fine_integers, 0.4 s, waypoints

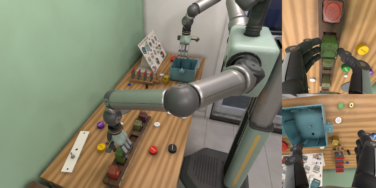R 400 -334 270, 1 0 -100, 0 100 0, 126, tips 0 -75 145, 23 74 147, 0 74 147, -23 74 147. L 539 503 116, 0 0 -100, 100 0 0, 40, tips 0 29 145, 23 -28 146, 0 -29 147, -23 -27 146. Base. Camera 212 949 859, 32 -73 -60, -93 -36 -5
39982,-33418,26970,3,31344,-47,12610,0,-7532,14508,2303,7365,14673,0,7365,14673,-2303,7365,14673,53920,50349,11581,-22153,-22235,58,4022,0,2932,14465,2303,-2781,14619,0,-2860,14659,-2303,-2718,14647,0,0,0

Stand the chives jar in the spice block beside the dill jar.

39986,-33417,26969,4,31343,-42,12610,0,-7528,14510,2303,7360,14675,0,7360,14675,-2303,7360,14675,54077,50463,10953,-22315,-22065,90,2529,0,1855,14180,2303,-2379,14514,0,-2004,14480,-2303,-2211,14468,5,0,1
